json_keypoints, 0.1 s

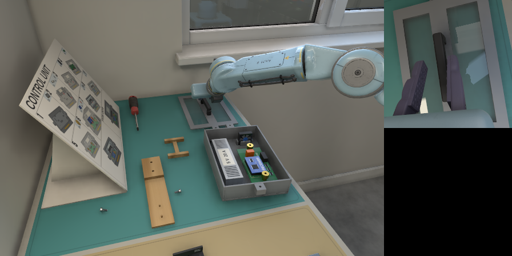R 461 -726 58, -1 -70 -71, -100 3 -1, 28. Base. Camera 738 65 495, -22 -80 -57, -97 26 1
{"arm": {"points": [462.0, -641.9, 143.4, 484.4, -727.0, 58.4, 436.8, -725.7, 57.9]}, "base": [0.0, 0.0, 0.000]}

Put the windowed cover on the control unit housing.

{"arm": {"points": [463.0, -642.6, 135.0, 485.3, -727.6, 49.9, 437.7, -726.4, 49.5]}}
